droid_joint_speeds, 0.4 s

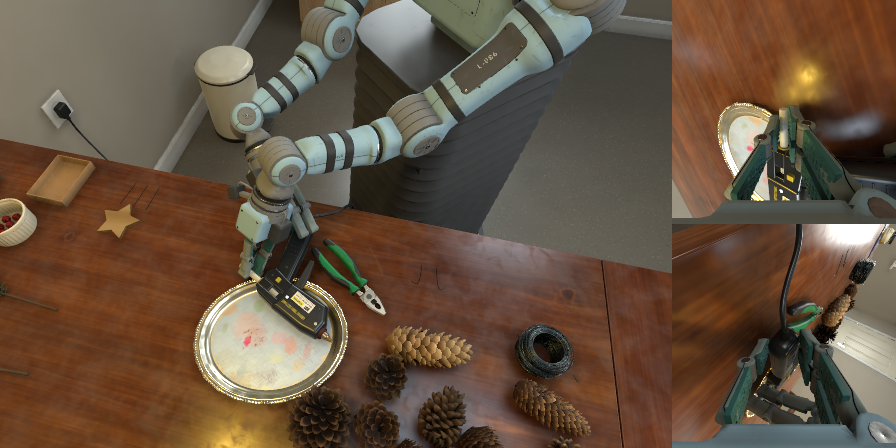R joints 46 -16 31 49 -71 -26, 484 128 39, 1 85 -52, -39 49 78, 38. L joints 43 -11 58 -18 -75 116, 601 152 37, 46 11 -88, -83 -31 -47, 9. Torso joints 302. Camera 643 530 723, -28 -46 -84, -86 52 0

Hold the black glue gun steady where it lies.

[-0.11, 0.00, 0.22, -0.06, -0.03, 0.11, 0.83, -0.02, 0.01, 0.04, 0.01, -0.01, -0.01, 1.00, 0.000]
